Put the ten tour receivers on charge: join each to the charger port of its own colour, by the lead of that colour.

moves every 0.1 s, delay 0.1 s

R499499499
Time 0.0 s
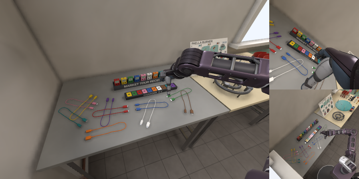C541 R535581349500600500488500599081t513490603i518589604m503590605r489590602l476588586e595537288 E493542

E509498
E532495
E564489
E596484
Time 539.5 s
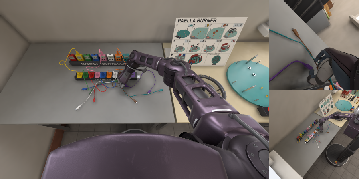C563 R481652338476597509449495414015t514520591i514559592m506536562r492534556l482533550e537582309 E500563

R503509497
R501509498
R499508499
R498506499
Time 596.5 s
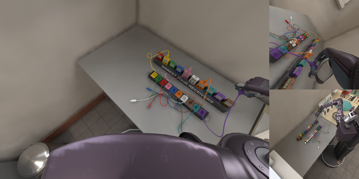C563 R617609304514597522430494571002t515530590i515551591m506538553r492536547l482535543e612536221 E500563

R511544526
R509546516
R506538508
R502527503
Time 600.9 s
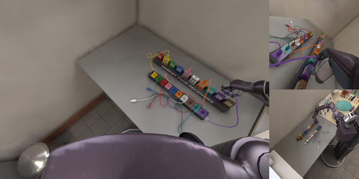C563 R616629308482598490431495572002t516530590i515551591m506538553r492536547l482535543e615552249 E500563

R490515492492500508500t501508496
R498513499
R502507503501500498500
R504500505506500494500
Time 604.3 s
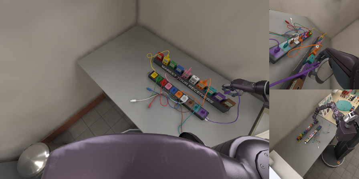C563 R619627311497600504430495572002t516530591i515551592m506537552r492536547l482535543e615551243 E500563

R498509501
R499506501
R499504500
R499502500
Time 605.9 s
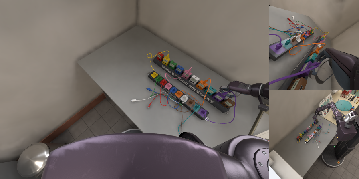C563 R619632311499600506428495569002t516530591i515551591m506537552r492536547l482535543e615552245 E500563

R499501501500499500500
R498502501500502500500
R498503500
hold
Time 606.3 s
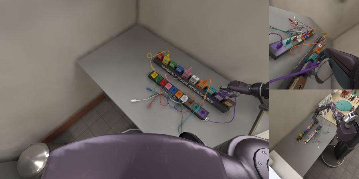C563 R619632311499600507427494568002t516530591i515551591m506538552r492536547l482535543e615552246 E500563

R499503501
R499504501
hold
hold
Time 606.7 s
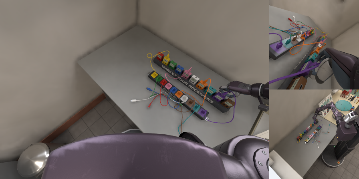C563 R619632311499600507427494569002t516530591i515551591m506538552r492536547l482535543e615552246 E500563

hold
hold
hold
hold
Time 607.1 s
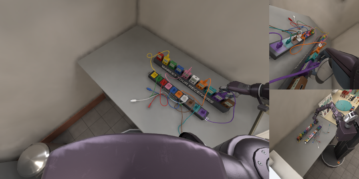C563 R619633311499600507427494569002t516530591i515551591m506538552r492536547l482535543e615552246 E500563

R498500500t503523484i505479485
R497500500t504527478i506475480
Rt504528477i507475479
R497501500
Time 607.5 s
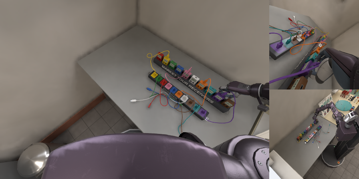C563 R619633311499600507427494569002t516530591i515551591m506538552r492536547l482535543e615552246 E500563

Ri507474478
R497502499
R498503500500502499500
R499504501500503499500
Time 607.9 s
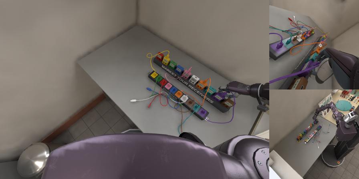C563 R619633311499600507427494569001t516530591i515551592m506538552r492536547l482535543e615552246 E500563

R499505500499501500500
R498505499499498500500
R498505500499496500500
R498505501500496500500
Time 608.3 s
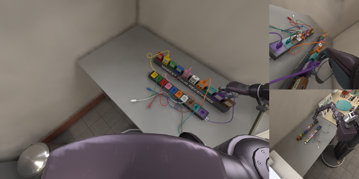C563 R619633311499600507428495570001t516531590i515552591m506538552r492536547l482535543e615552246 E500563

R498505501500498500500
R497505500499502500500
R497506500499504500500
R499506501499504500500
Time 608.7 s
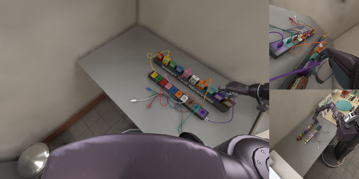C563 R619634311499600507427495568001t516531590i515552591m506538552r492536547l482535543e615552247 E500563

R498506500500501500500
R498506500500498500500
R497506500499497500500
hold
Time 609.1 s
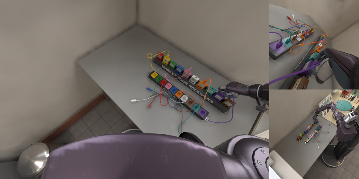C563 R619634311499600507429494570001t515532590i515553591m506538552r492536547l482535543e615552246 E500563

R498505501
hold
hold
hold
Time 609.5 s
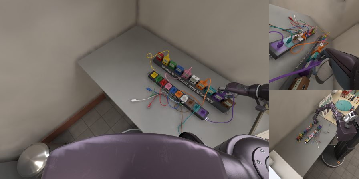C563 R619635311499600506427495569001t515532590i515553591m506538552r492536547l482535543e615552247 E500563

hold
hold
R498501500
hold
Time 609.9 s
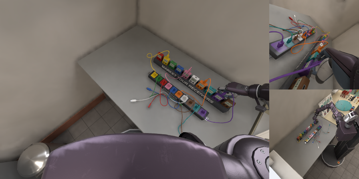C563 R619635311499600506427495569001t515532590i515553591m506538552r492536547l482535543e615552247 E500563

R498500500
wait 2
Rt503521485i505477485
Rt501508496i502491496
Rt500499500i500501500
Rt500497500i499504500
R499500500t500497500
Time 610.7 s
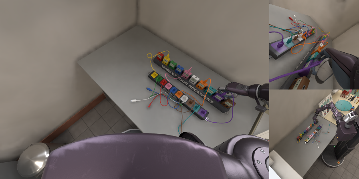C563 R619635311499600506427495569001t516531590i515552591m506538552r492536547l482535543e615552247 E500563

hold
Ri500498500
Rt499497500m500499504r500500502l500500502
Rm500499505r500499503l500499503
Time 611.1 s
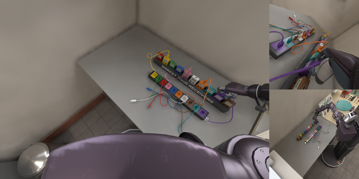C563 R619635311499600506427495569006t515528590i514555592m506537552r492536547l482535543e615552247 E500563

Rm500500505l500499502
Rm500500505l501498503
Rr500500502
R499499500
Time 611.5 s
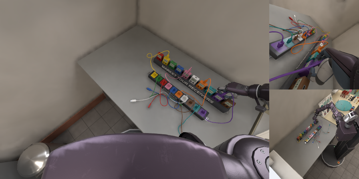C563 R619635311499600506427495569007t515526590i515554592m506537559r492535550l482533546e615552247 E500563

Rl500500501
R499498500r500500502
R499496500
R499495500l500501501
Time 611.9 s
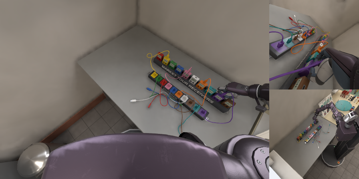C563 R619634311499600506427495569007t515525590i515554592m506536560r492535552l482532548e615552246 E500563

R499492500499501502500r500499501
R498490500497502504500
R498486500495503504500
R499485500495503504500
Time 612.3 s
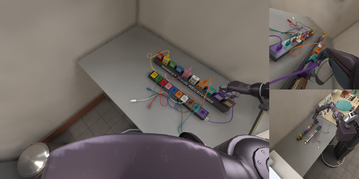C563 R618631311496600504429495570007t515525590i515554592m506536560r492534554l482533549e615552246 E500563

R499489500497502503500
R499495500m500500501r500500501
Rl500500501
Rm500500502
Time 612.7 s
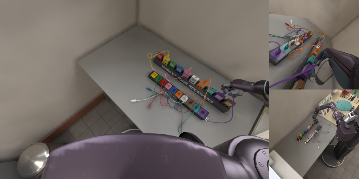C563 R618628311493600500431495572007t515525590i515554592m506536562r492534555l482533549e615551245 E500563

Rr500500501
Rt500504500i501495500
hold
R498500501i501495500
hold
Rt500502500
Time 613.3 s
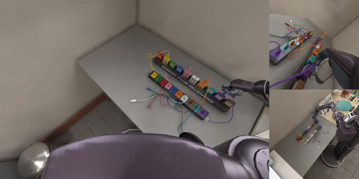C563 R618628311493600500431495572001t515529590i516549592m506536562r492534555l482533550e615551245 E500563

hold
Rt500499500i500498499
Rt501506497i501492496m500500498r500500498l501500499
Rt500502499i500497499m499500500r499500500l501499500
Rt501507497i501494497m500500498r500500498l500500499
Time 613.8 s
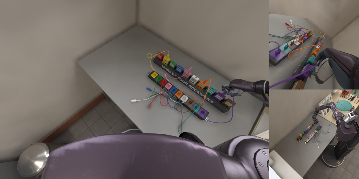C563 R618628311493600500431495572000t515530590i516546591m506536562r492534555l482533549e615551245 E500563

R499500500t500501501i500503501m500500501r500500501l500500501
R499502500l500500501
R499503500i500503501
R499501500i499502501
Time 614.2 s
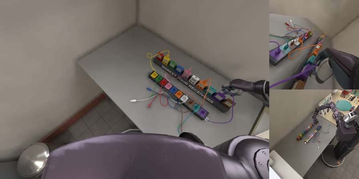C563 R618628311493600500431495572000t515532590i516547591m505536562r492534555l482533550e615551246 E500563

R499500500i499500501
R498501499i500499500
R498503499
R498505499
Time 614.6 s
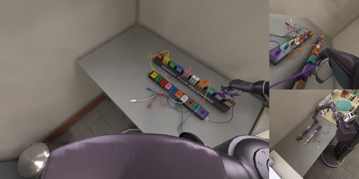C563 R618629311493600500431495572000t515532590i515548592m505536562r492534555l482533550e615552246 E500563

R499505500
Rt500499501
Rt500499501
Rt500503499i500496498m500500499r500500499l500500499
Rt501506497i501493497m500500497r500500497l500500498
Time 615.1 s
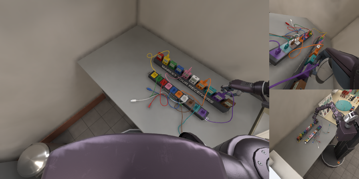C563 R618629311493600501431494572000t515532589i516548591m505536562r492534555l482533550e615552246 E500563

Ri501494497m500500498r500500498
R499502500t500502499i500498499m500500501r500500501l500500501
R499500500t500499500i500501500
R499498500t500496500i500504500
R499497500t500494501i500506501
R498496500t500490501i499509501
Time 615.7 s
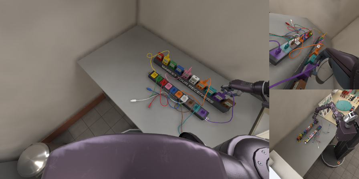C563 R618629311493600500431495572000t515531589i516549590m505536562r492534555l482533550e615552246 E500563

R498495500
R499495500t500495501
R499493500
R500487500
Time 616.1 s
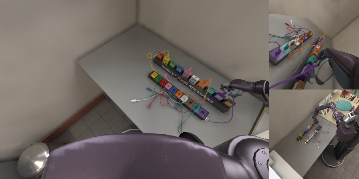C563 R618628311493600500431495572013t514521590i515557592m505536562r492534555l482533550e615551245 E500563

R500479500
R497471497501500499500
R492467492502500498500
R484468485503500497500
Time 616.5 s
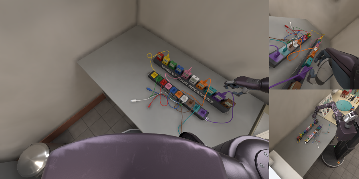C563 R618621311493600501431495572013t514521590i515558592m505536562r492534555l482533550e615550241 E500563

R480474482e498495464
R485484487502500499500
R493494494
R498499500500500500500
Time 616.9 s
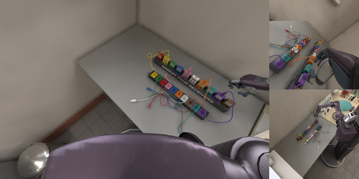C563 R613610305497600504431495572013t514521590i515558592m505536562r492534555l482533550e614547229 E500563

hold
hold
hold
B502503498
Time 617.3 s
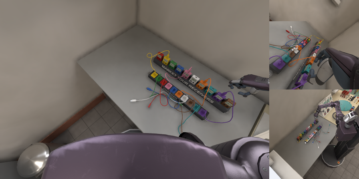C563 R612610305496600504431495572013t514521590i515558592m505536562r492534555l482533550e614547228 E500563

R499500500 B506510493
B512520486
B518531479
B523541472
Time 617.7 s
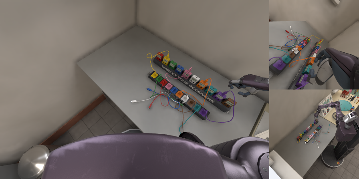C563 R611610305496600504431494572013t514521590i515558592m505536562r492534555l482533550e613547229 E500563

B528547467
B531552464
B532554463
B533555462
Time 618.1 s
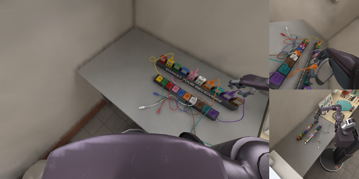C563 R612610305496600504431494572013t514521590i515558592m505536562r492534555l482533550e611547228 E500563

B532552464
B529548467
B525542471
B520534475
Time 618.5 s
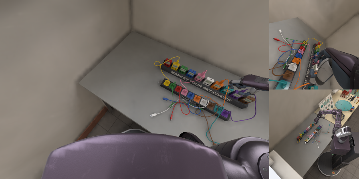C563 R613609305497600504431495572013t514521590i515558592m505536562r492534555l482533550e615547228 E500563

B514525482
B508515490
hold
hold
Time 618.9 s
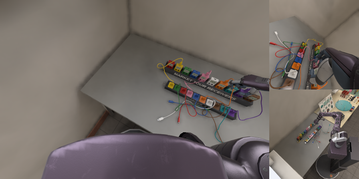C563 R613610305497600504431495572013t514521590i515558592m505536562r492534555l482533550e615547228 E500563

hold
hold
hold
hold
